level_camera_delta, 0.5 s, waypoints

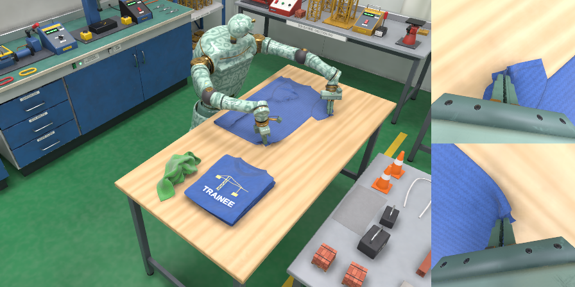R 244 1217 1450, 18 98 2, 16 -1 -99, 4. L 639 1216 1706, -2 91 -41, -100 0 4, 3. Base. Camera 2033, -1 65 76, 100 1 0

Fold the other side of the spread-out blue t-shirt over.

R498487502500485501502 L490456509502515500497 B500500500
